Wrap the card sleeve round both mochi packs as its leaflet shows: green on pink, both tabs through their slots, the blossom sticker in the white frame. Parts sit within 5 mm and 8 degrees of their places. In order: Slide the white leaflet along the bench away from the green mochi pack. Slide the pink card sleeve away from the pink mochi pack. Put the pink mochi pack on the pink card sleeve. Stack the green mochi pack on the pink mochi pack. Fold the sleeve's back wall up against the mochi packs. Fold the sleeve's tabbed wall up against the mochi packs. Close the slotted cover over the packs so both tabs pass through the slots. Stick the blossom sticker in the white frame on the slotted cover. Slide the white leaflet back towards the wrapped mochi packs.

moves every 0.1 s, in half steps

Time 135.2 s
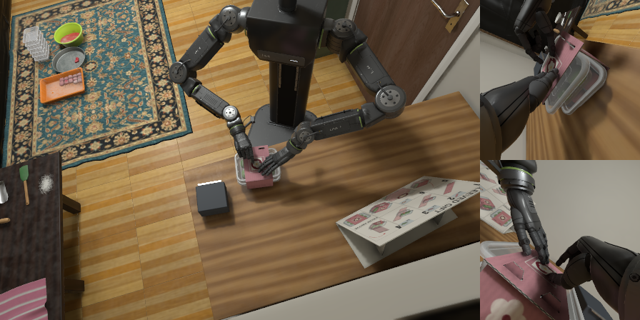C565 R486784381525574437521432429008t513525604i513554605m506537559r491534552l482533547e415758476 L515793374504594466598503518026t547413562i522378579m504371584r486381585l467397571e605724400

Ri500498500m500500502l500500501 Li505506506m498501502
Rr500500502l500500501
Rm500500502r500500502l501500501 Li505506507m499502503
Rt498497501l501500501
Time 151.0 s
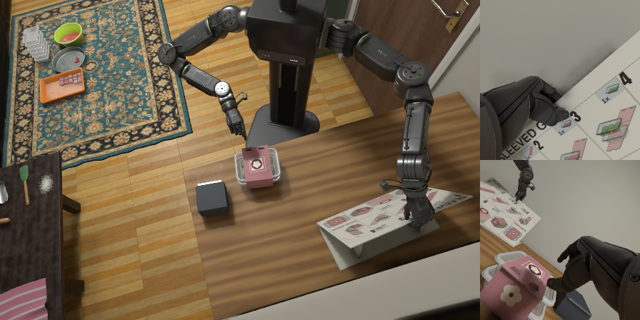C565 R479772402525574437521432429022t512515605i513563605m506536562r492534555l482533550e404747493 L607750306505599490465511593002t512470604i518454605m504457606r489455603l477445591e616706407

L429498484500508500500t502488496e458496476
L429498484500508500500e455494477
L430498482498508499500e454496479
L430498482498508499500e452502478
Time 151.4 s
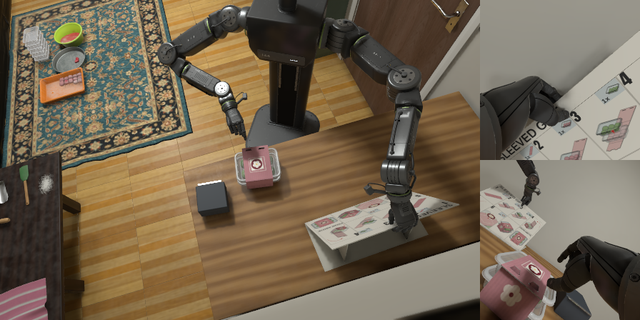C565 R479772402525574437521432429022t512515605i513563605m506536562r492534555l482533550e404747493 L595750303504599490470511595002t513470604i518454605m504457606r489455603l477445591e609705403

L429500484498508499500e451502476
L434498484498508499500
L453498490
L478496497t502491497i500502499m500504498r500503499
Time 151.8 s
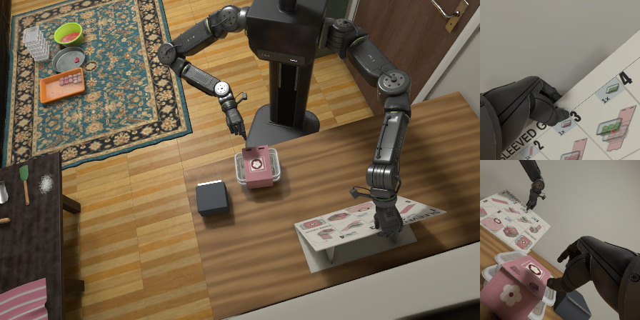C565 R479772402525574437521432429022t512515605i513563605m506536562r492534555l482533550e404747493 L585750300504599490474511596002t513470604i518454605m504457606r489455603l477445591e601705399

Lt501497499i500501499m500501499r500501500
Lt500501500i500499500m500499500r500499500
L501496503t500501500i500499500m500499500r500499500l500498500
Lt500502500i500498501m500498500r500498499l500497500
Lt500502500i500497500m500498500r500497500l500496500
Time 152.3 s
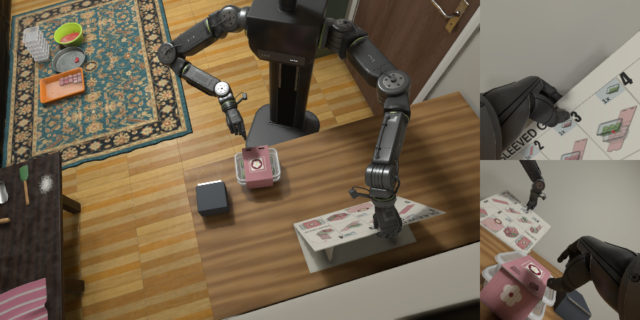C565 R479772402525574437521432429022t512515605i513563605m506536562r492534555l482533550e404747493 L584750300504599490474511596006t513472605i518453605m503455606r489453603l476444591e601705399

Lt500506500i500494500m500493500r500495500l500494500
Lt500510500i500488500m500489499r501488500l500489500
Lt500514500i500484501m500485500r501485499l500485500
Lt500510500m500487500r501489499l501490500
